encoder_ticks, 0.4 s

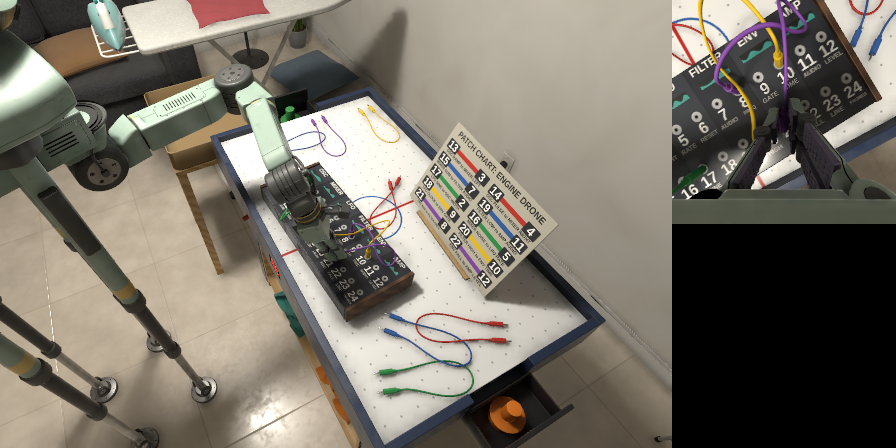R joints 7 95 86 113 105 84 -71, 486 -480 845, 25 -29 -92, -76 -65 0, 11. Torso joints 604. Base. Camera 54 -855 1660, 47 41 -78, 66 -75 0
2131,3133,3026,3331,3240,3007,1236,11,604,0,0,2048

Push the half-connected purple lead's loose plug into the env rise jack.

2131,3127,3036,3332,3249,3001,1234,8,604,0,0,2048
